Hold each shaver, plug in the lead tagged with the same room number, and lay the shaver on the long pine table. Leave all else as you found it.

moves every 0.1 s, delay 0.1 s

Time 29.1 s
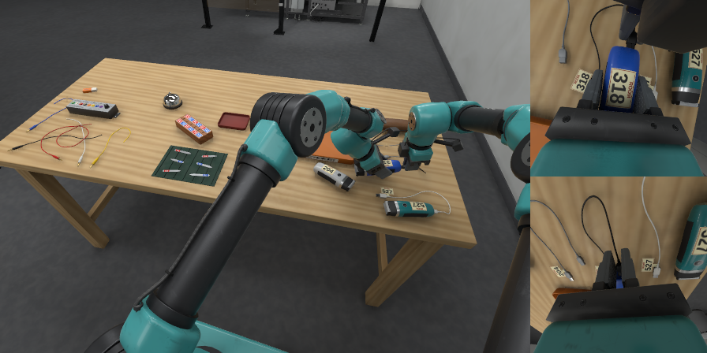C548 R619659405519598507496508400012 L601667406575566496496499400047

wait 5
R497501500
R495501500
R493501500
R491502500 L502499500500500500500
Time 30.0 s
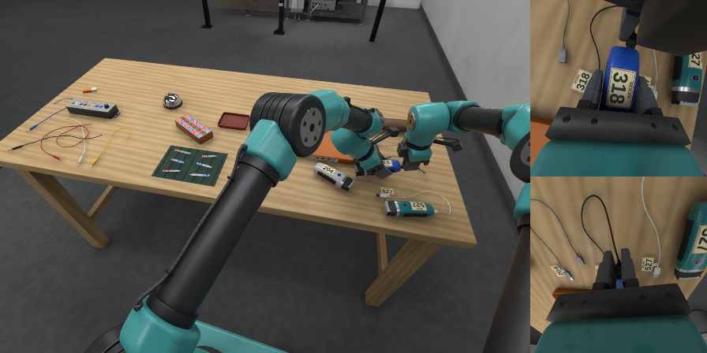C548 R619659405519598507496508400012 L601667406575566496496498400047

R491502501
R491502501
hold
hold
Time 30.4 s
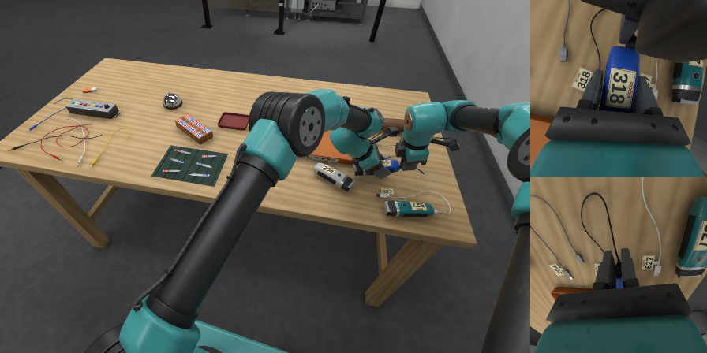C548 R617659405520598507496508400012 L600667406575566496496499400047

R498501499
R501500499
R503500499
R504500500
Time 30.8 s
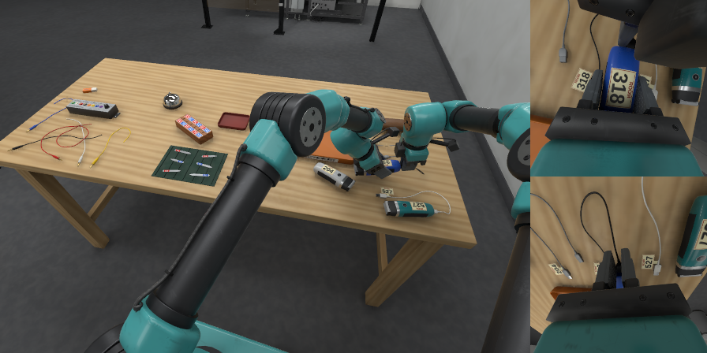C548 R617659405519598507496508400012 L601667406575566496496499400047

R503500500
hold
hold
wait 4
R498500500
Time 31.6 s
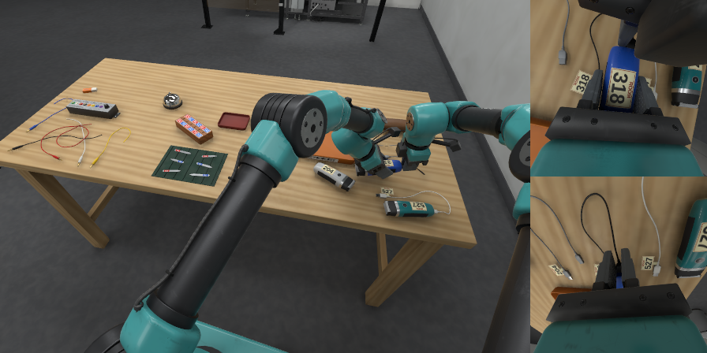C548 R618659405518598507496507400012 L602667406575566496496499400047

R496500500
R497500500
R500500500500500500518
R501500500
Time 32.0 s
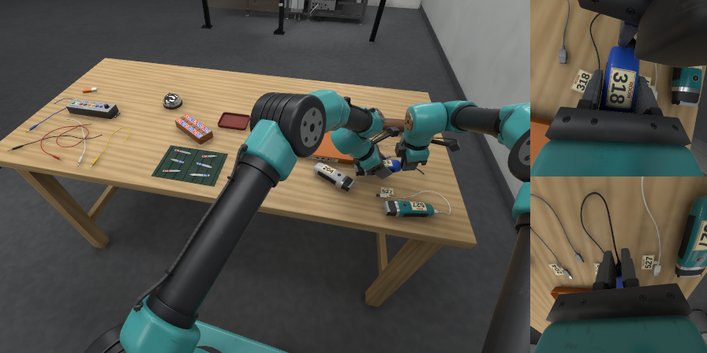C548 R617659405519598507496508400012 L601667406575566496496499400047

L500500500
hold
R501499500
R503494499
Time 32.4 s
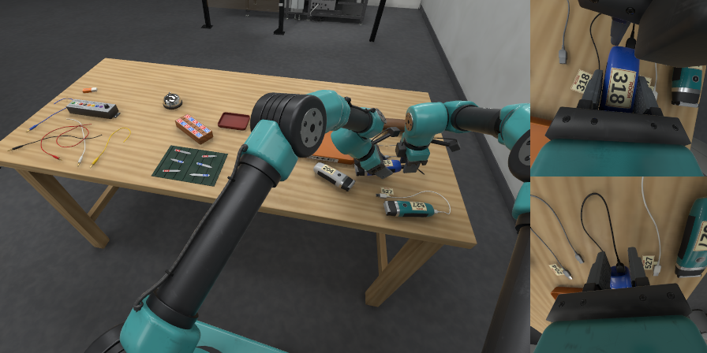C548 R617659405519598507496508400030 L601667406575566496496498400047

R508488499500499500500 L501500500
R518483498500498500500 L505501498500500502500
R529480498501497501500 L512502496501500503500
R537479498501495501500 L522504494502500506500
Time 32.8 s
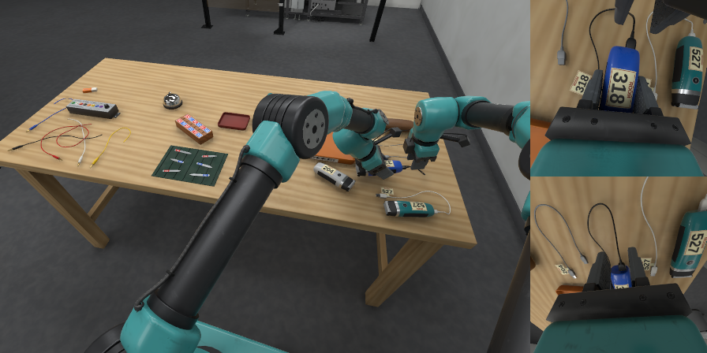C548 R623654405519598507498508400030 L603667406574567496496498400047

R540481498501494501500 L531507492502500509500
R539482498502494500500 L537508489502500510500
R537484498502495500500 L538508489502499510500
R528488499501496500500 L527511492502499507500
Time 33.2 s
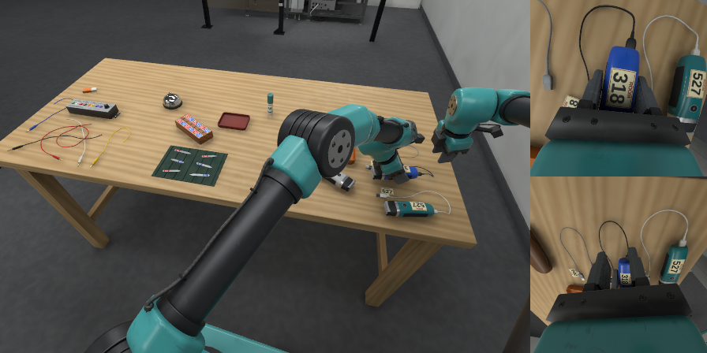C548 R640645404517598511506510401030 L616670402565576497496500400047

R517493500 L514514496
R507497500500499500500 L505512500501500501500
L502510500500500501517
hold
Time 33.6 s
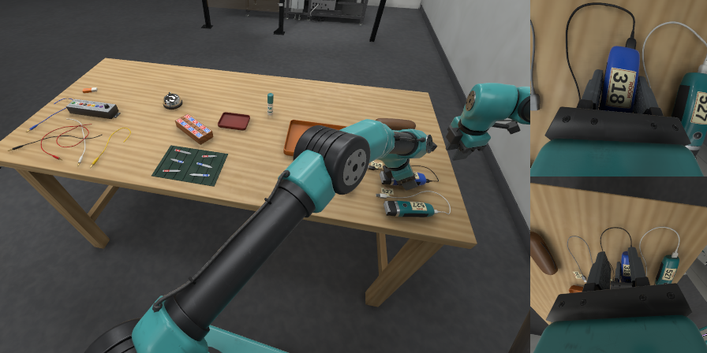C548 R647642404516598512509510401030 L622675400561579499496502400047

hold
hold
hold
hold
L501496498500500497500
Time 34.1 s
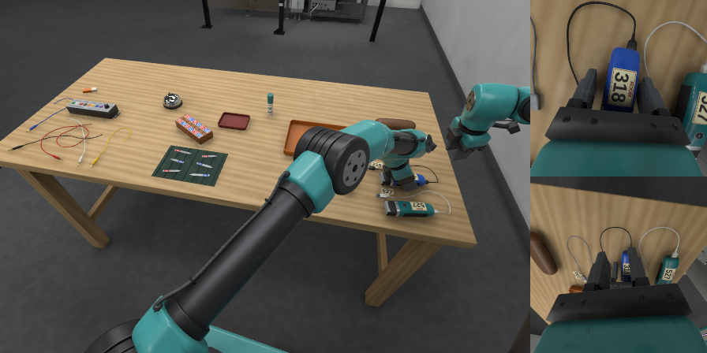C548 R647642404516598512509510401030 L622675401561579499496502400063

L502486497499500493500
L501469499498499488500
L498459501496496484500
R495503505 L488466503493487485500
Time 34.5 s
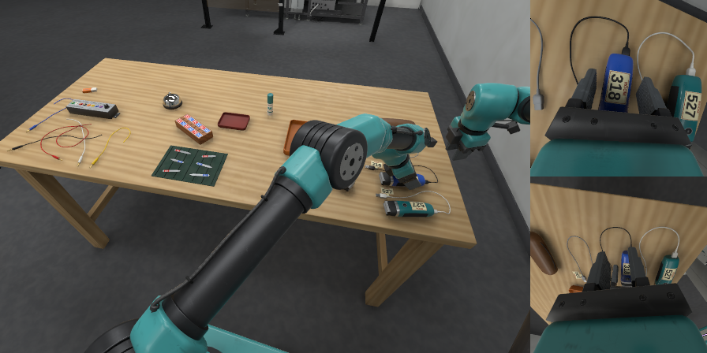C548 R646643404516598512509510401030 L623669400569573498497500400064

R490507510 L479480504490478489500
R480512519 L474489505489474492500
R473516526 L473492505489473494500
R468520530 L473495505490472497500
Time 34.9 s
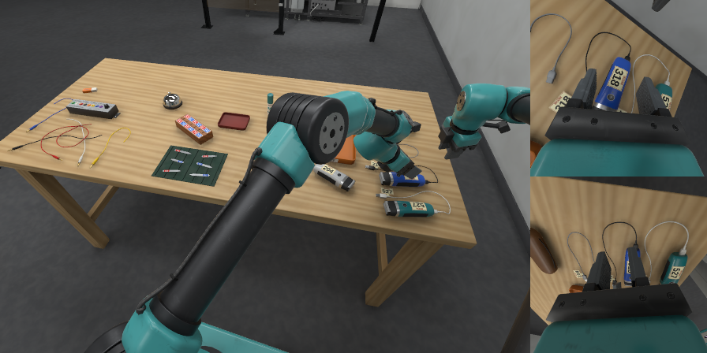C548 R642645408516598512509510401030 L615658402579560512525487404064

R467520531 L472496505490472499500
R467520532 L471496505490472499500
R467521532 L469496505491472500500
R471521528 L471498504492473500500
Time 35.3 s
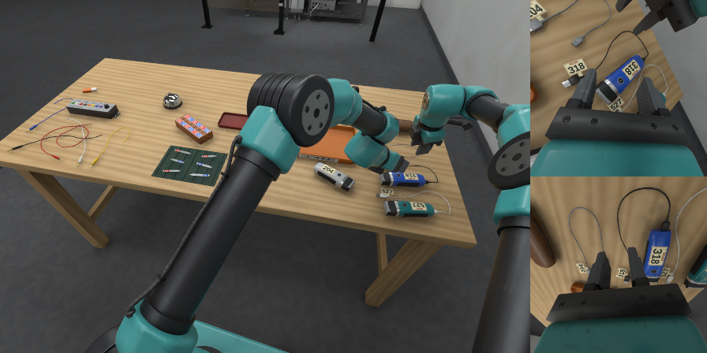C548 R627654422516598511509510401030 L603656404571561536561472426064

R475521523 L473498503494475499500
R483520516 L473498504495475498500
R492518508 L472498504495473499500
R498512503 L471499504494471501500
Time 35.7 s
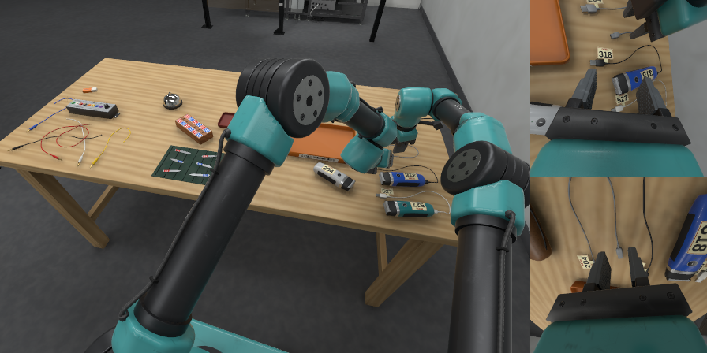C548 R616663432516598511509510401030 L590655406554564555584465459064

R500505500 L471500503493471501500
L471500503493471502500
L471500502492471503500
R500500500 L471501502491471503500
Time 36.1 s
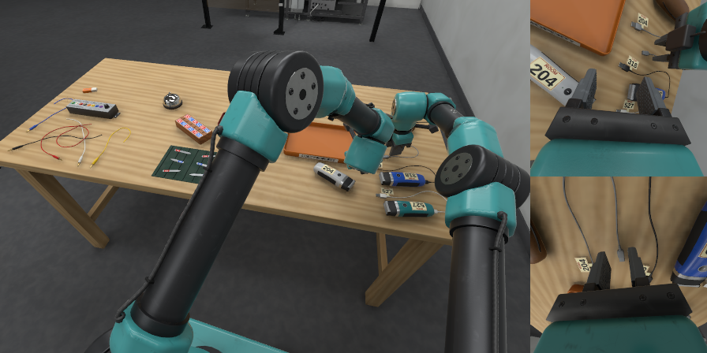C548 R616666432516598512509510401030 L577654407526571566593464502064

L471501502490472502500
L472502501488473502500
L473503500487473502500
L474507500486474503500
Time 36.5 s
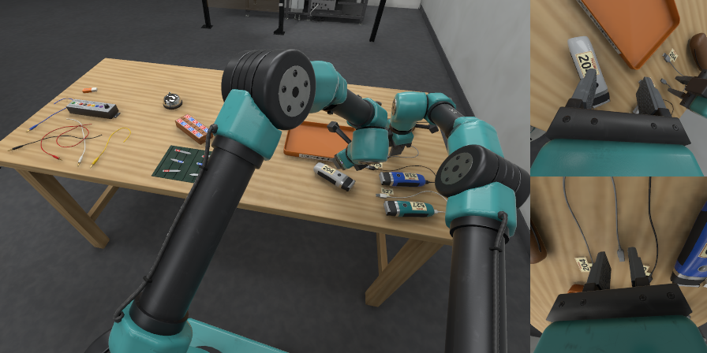C548 R616666432516598512509510401030 L564655407495581559584471546064

L476510499486477502500
L483514500490484501500
L493517500496493501500
L498515500
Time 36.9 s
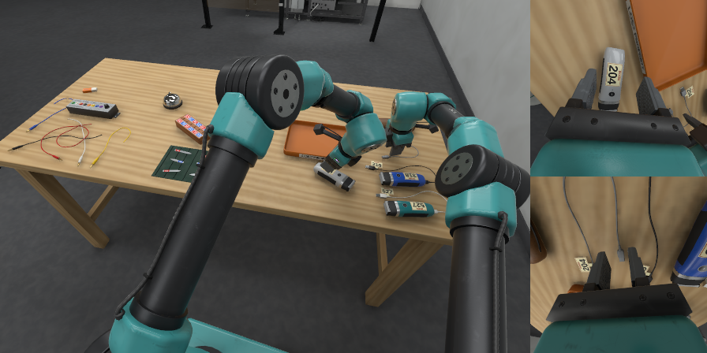C548 R616666432516598512509510401030 L554659407477590538564485575064

L500506501500500500500
hold
hold
hold
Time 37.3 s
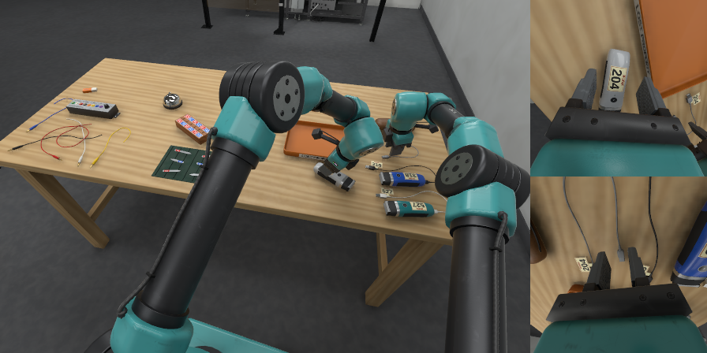C548 R616666432516598512509510401030 L554662407475590537563486576064

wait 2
R502507501 L500507500
R504514501 L500515500
R504517501500501500500 L501520501
R503514501 L502521502
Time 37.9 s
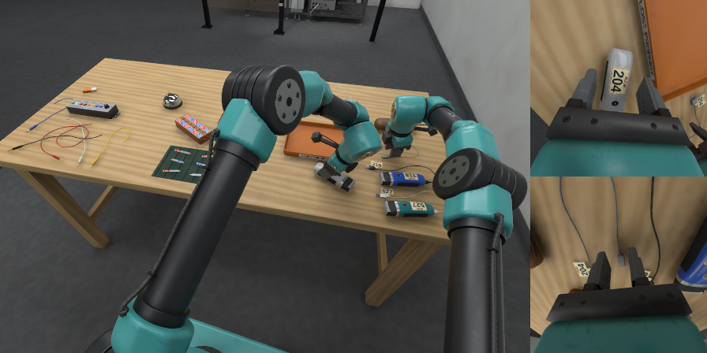C548 R617670433516598512509510401030 L554667407475590537563486576064

R502513501 L502520502
R502509501 L501515502
R501506501 L500508501
L500503500
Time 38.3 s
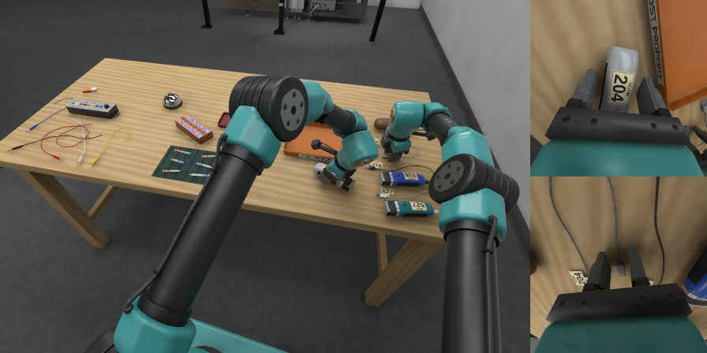C548 R618675433516598512508510401030 L555674408475590537563486576064

hold
R500501500500500500470 L500500500500500500467
hold
hold
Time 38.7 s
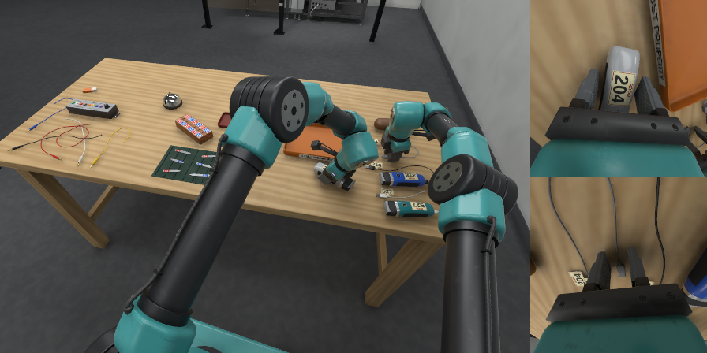C548 R618675433516598511508510401026 L555674408475590537563486576054

hold
hold
hold
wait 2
R500493500 L500492500
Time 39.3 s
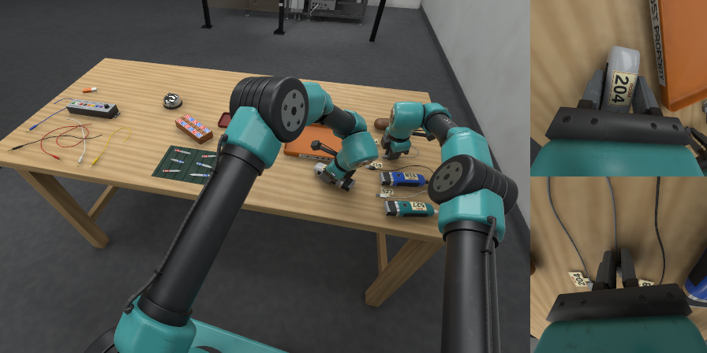C548 R618675433516598511508510401012 L555674408475590537563486576046

R500485500501500499500 L500484500500501499500
R497478500505499497500 L502476501503504494500
R493478500510499495500 L504473502506508489500
R489480500517498494500 L506476502508512483500
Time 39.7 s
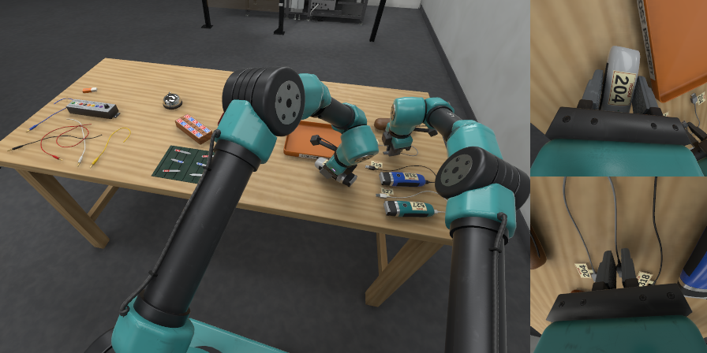C548 R617668433519597517510515402012 L555667408482590540565480573046

R486485500522496495500 L507484502508515478500
R484488500524495499500 L508487501507515475500
R483490500525494502500 L508487500505515474500
R483491500525493506500 L508487499503516474500
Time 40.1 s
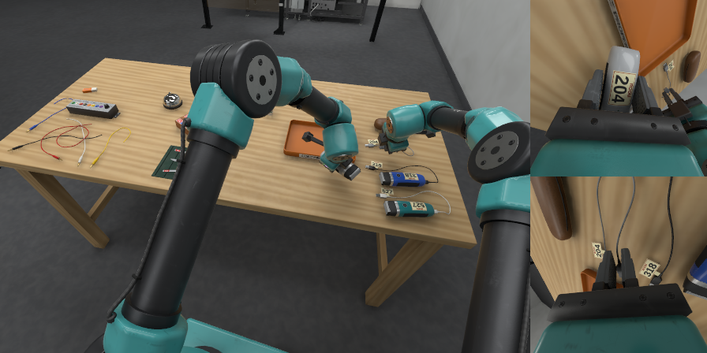C548 R611662433522585548516546413012 L559660409521584550567450555046

R483491500524492508500 L506487499501515475500
R488493499518494508500 L505490499500511480500
R490495499512495507500 L503494500500508486500
R493497500509496506500 L503495500500507489500
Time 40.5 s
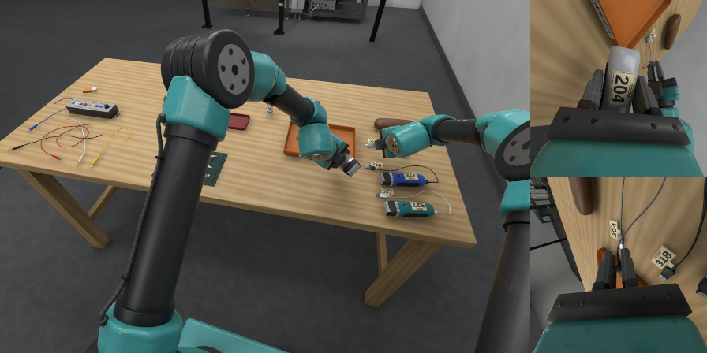C548 R604658433507567573517572432012 L561655408556570545556429542046

R494497500509497505500 L502495500500506490500
R495496500509497505500 L502494500500506490500
R490494499512494508500 L503492499500509485500
R485492499517491513500 L505488498500514479500
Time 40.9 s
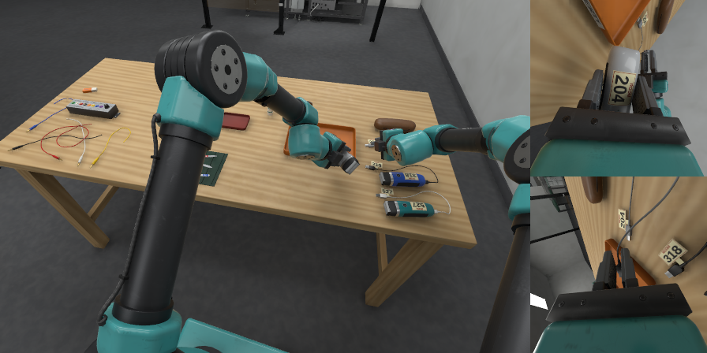C548 R601657433498556582514582444011 L563653408570560538548420536046

R482491498518489516500 L505486498499517476500
R483490497519488516500 L505485497499519476500
R483489497518486516500 L503486497499521477500
R482491497516485517500 L503487496499522479500
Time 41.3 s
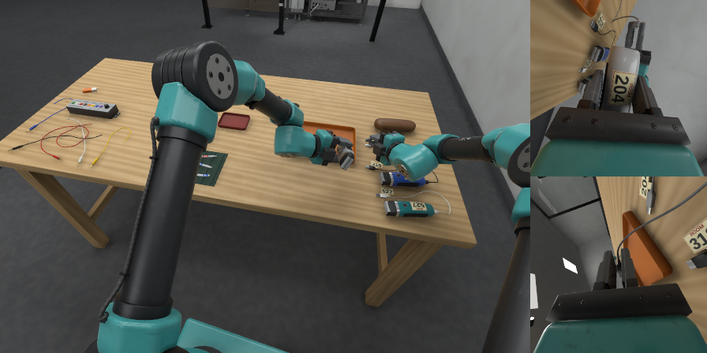C548 R594652432473529592501595470011 L565646407594531517526408528046

R482491496515484517500 L503487496499523481500
R484490495514483515500 L502488496500522483500
R483491493512484513500 L501491497500518487500
R483491491510485511500 L501494498500513492500
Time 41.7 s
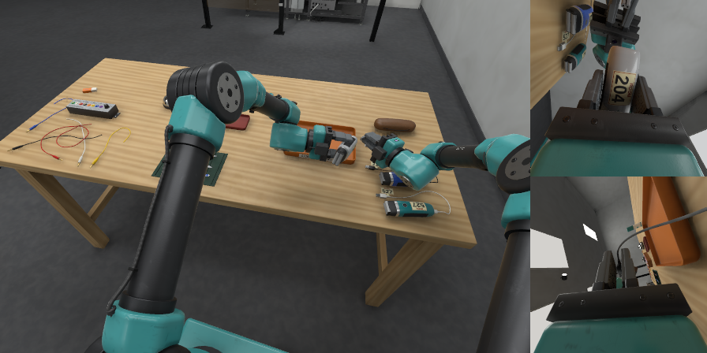C548 R586648429447501585483598488012 L566641405599505484508403523046

R486493490507490507500 L501496499500507496500
R488496489
R493497492 L500499500
R497499497
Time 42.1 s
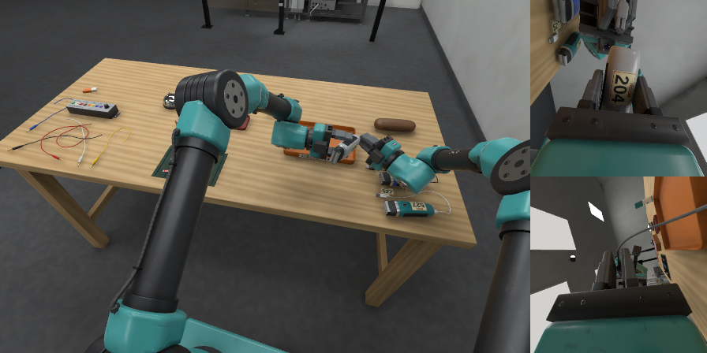C548 R580645424438490578476597493012 L566640405597499475505403522046

hold
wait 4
R498498498501499499500
R495495496501498499500
R494495495501498499500
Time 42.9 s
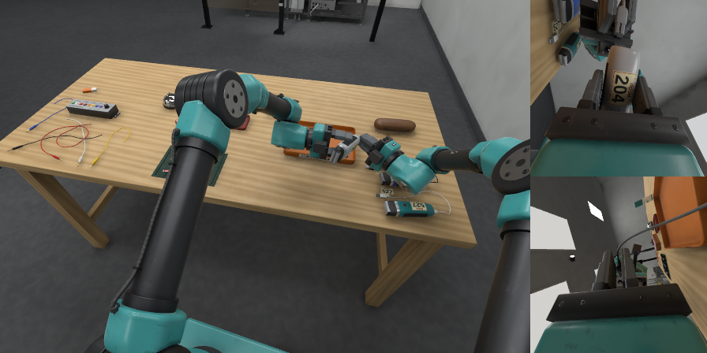C548 R580645424437490577477597494012 L566640405597500476505403522046

R495497496
R497498497
R497499497
R498500497
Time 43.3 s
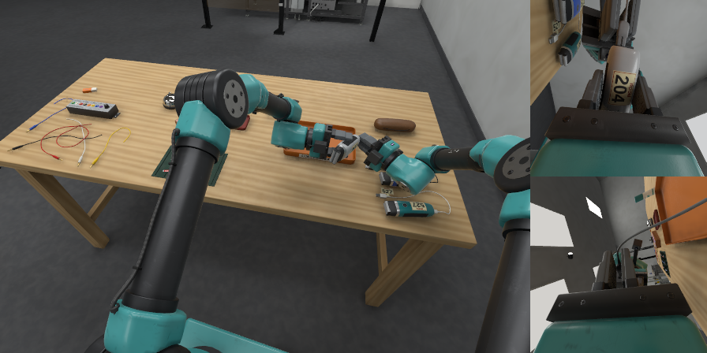C548 R578644422436490576478597494012 L566640405597500476505403522046

R498500497
R499500498500499500500
R499500499
hold
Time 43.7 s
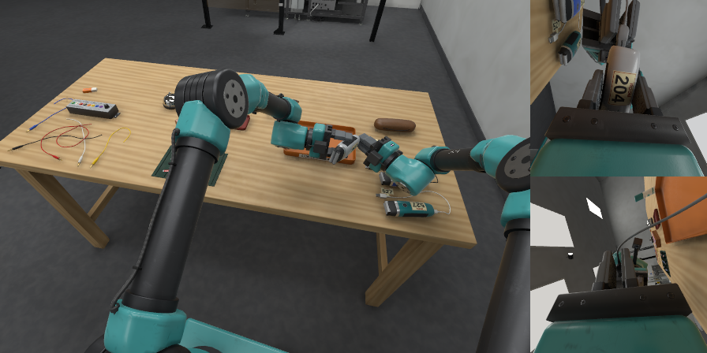C548 R577643421436490576478597494012 L566640405597499475505403523046

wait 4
R498500498
R497499497
R496499495
R495499494
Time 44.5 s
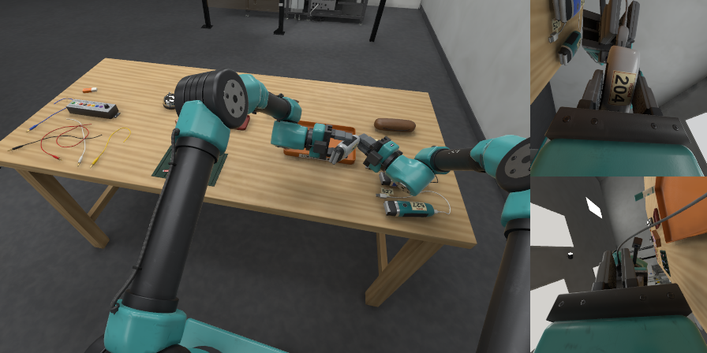C548 R577643421436490576478597494012 L566640405597499475505403523046

R494499494
R494498494
hold
hold
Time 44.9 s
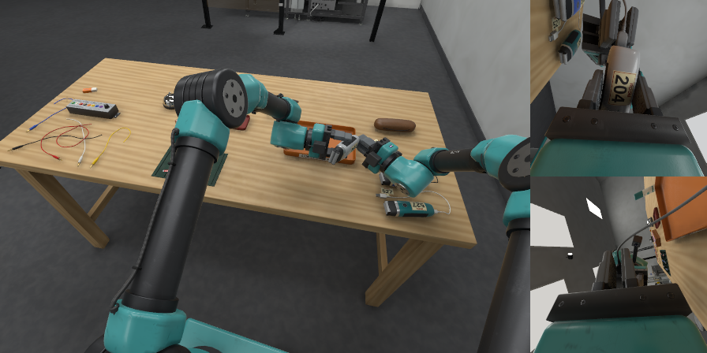C548 R575643419436490576478597494012 L565640404597499475505403523046

R499500499
R500501501
R502501502
R503501503
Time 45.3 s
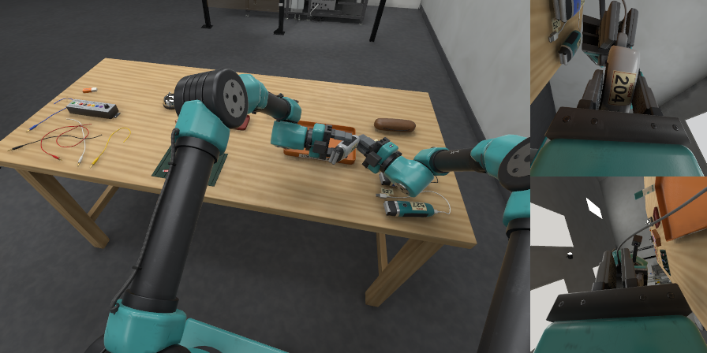C548 R576643420436490576478597494012 L566640405597499475505403523046

hold
hold
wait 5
R499500499
R498499497
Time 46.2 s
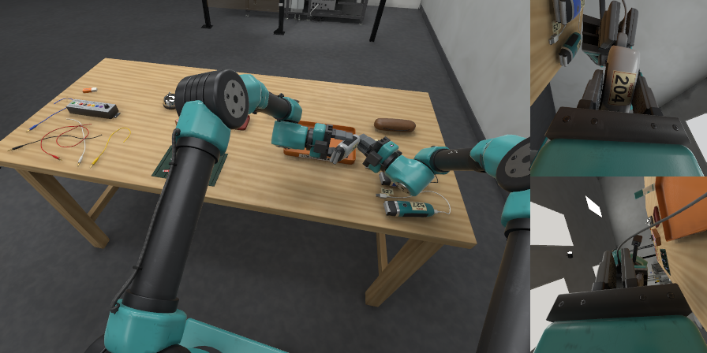C548 R576643420435490575478597494012 L566640405597500476505403522046

R499500498
R500500500500500500518
R501500501
hold
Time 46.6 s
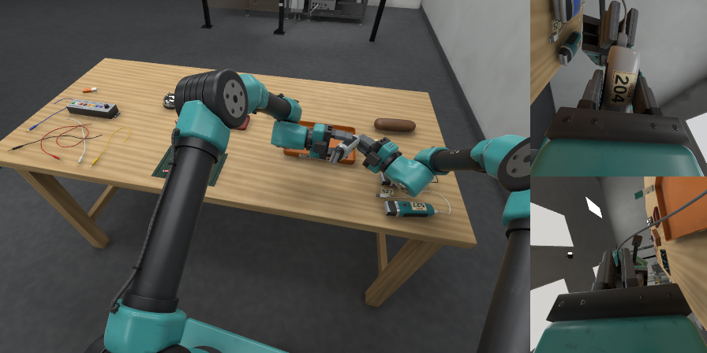C548 R576643420436490576478597494015 L566640405597500475505403523046

hold
R501501500
R508502498
R516501493 L500500500501500500500
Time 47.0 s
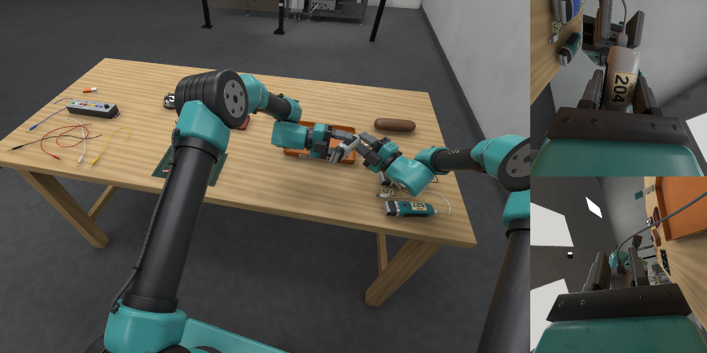C548 R576643420436490576478597494030 L566640405597500476505403522046

R521495479 L501502499504502502500
R523488466 L501505498508504504500
R524483459 L502509496515507507500
R522483460 L502514495521510509500
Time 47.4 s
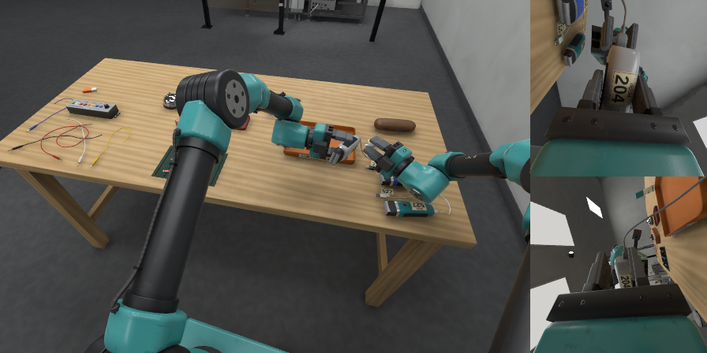C548 R585641411436490576478597494030 L566641405596504473509402516046

R517487468 L503515495524512511500
R510492480 L503516495525512512500
R504496491 L503516496526512512500
L502516495526512512500
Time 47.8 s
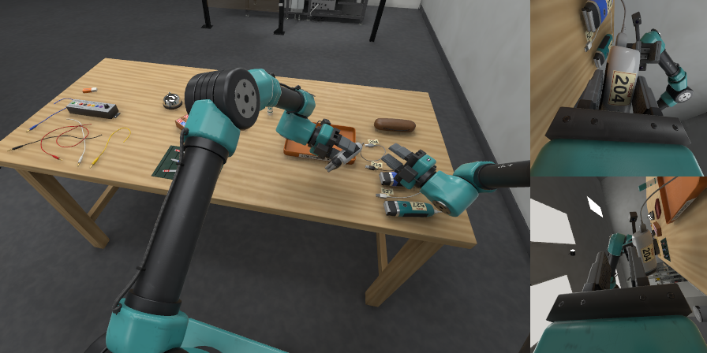C548 R592636398436490576478597494030 L567648402588530463523405479046

L502516496525512512500
R500500500 L502516497525512512500
L502516497526512512500
L502516497526511512500
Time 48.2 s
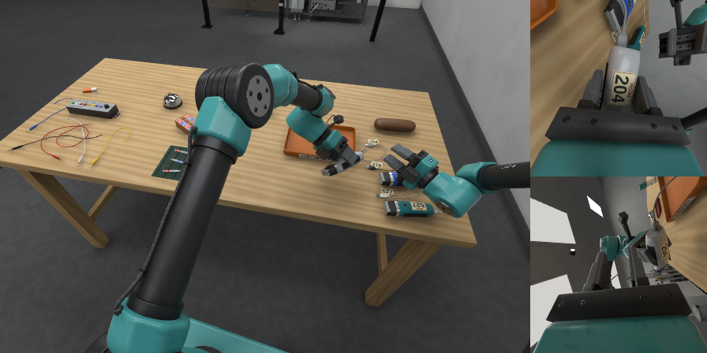C548 R593635397436490576478597494030 L568655401573558465531426441046

L502516497526511512500
L502515498526512513500
L501515498525512513500
L501517498523511511500
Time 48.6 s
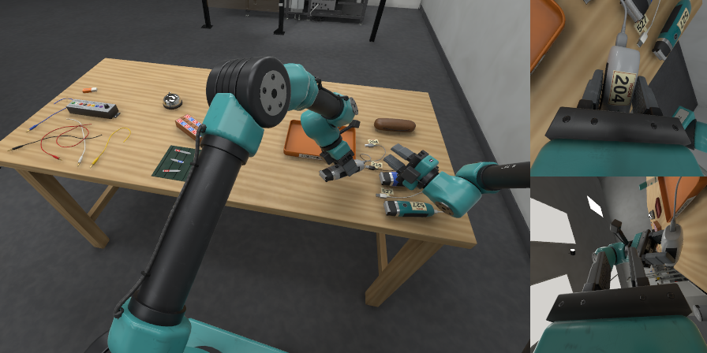C548 R593635397436490576478597494030 L569662400555581481527461412046

L501523499516507507500
L501527499508503503500
L500522499
L500513500501500501518
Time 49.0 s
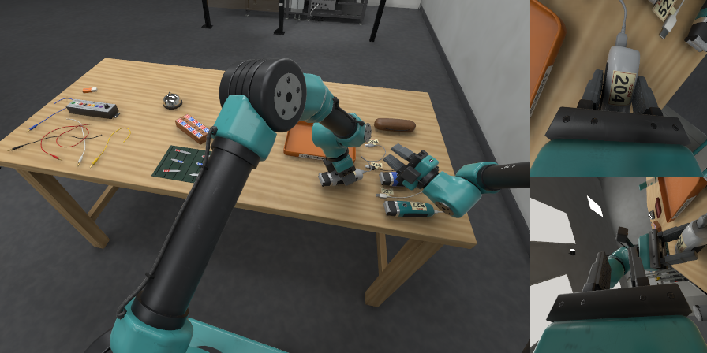C548 R593635397436490576478597494030 L569671400544590495519486403046

hold
hold
hold
hold
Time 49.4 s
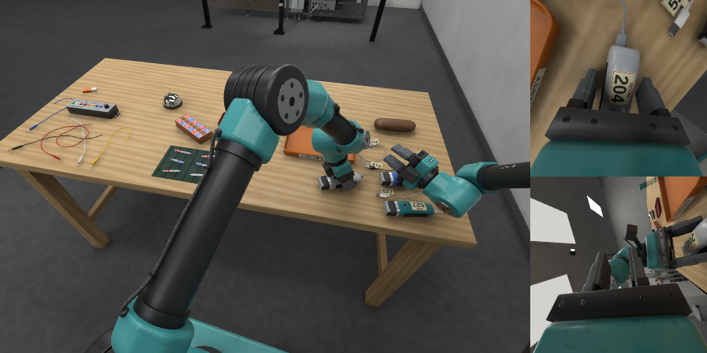C548 R593635397436490576478597494030 L569675400543590496519487403064

hold
L500495501
L499487502
L498474502500500499500
L496465501
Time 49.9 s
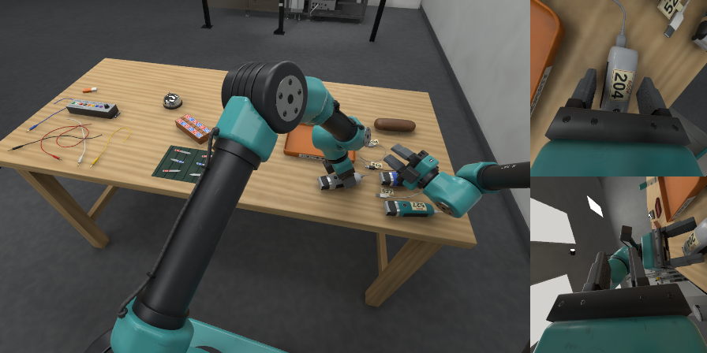C548 R593635397436490576478597494030 L569671400543590496520486403064

L486463496
L476467489
L470469485
L469470483
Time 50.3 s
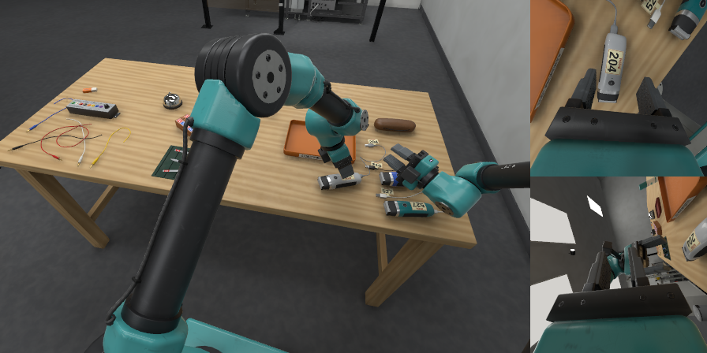C548 R593635397436490576478597494030 L561655397544590497520487403064

L470471484
L473474486
L480481490
L488488493
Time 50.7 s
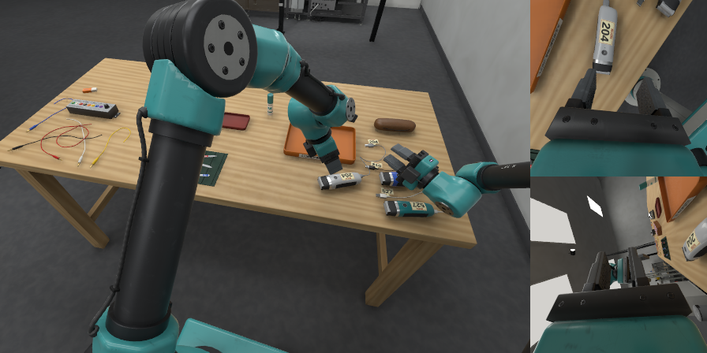C548 R593635397436490576478597494030 L549643391544590497520487403064

L495495497
hold
hold
L500500500
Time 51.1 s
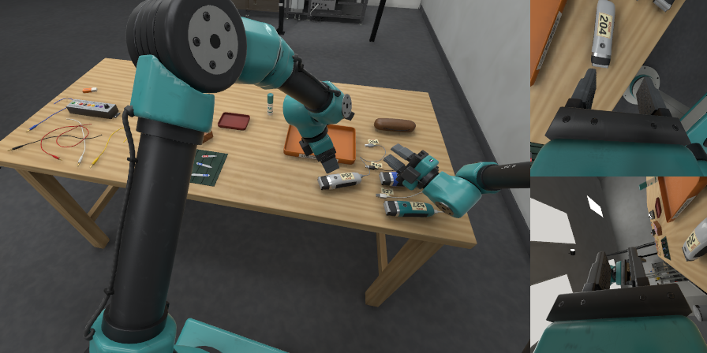C548 R593635397436490576478597494030 L547641389544590496519486403064

hold
hold
hold
hold
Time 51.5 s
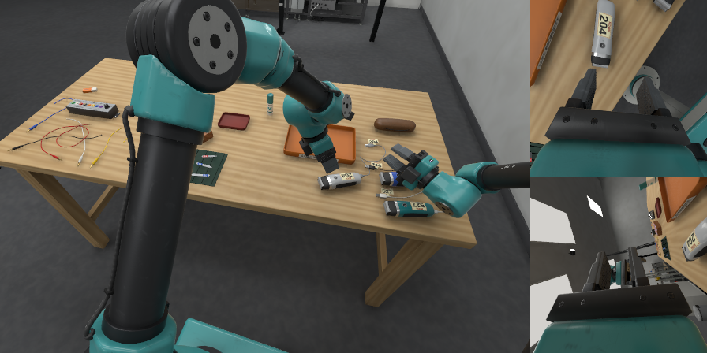C548 R593635397436490576478597494030 L547641389544590496519486403064

hold
hold
hold
hold
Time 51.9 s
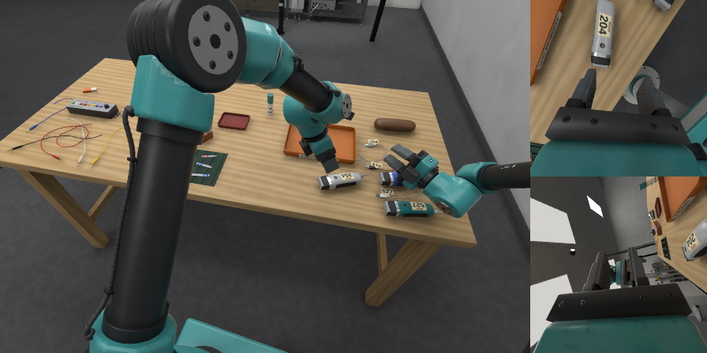C548 R593635397436490576478597494030 L547641389544590496519486403064

done
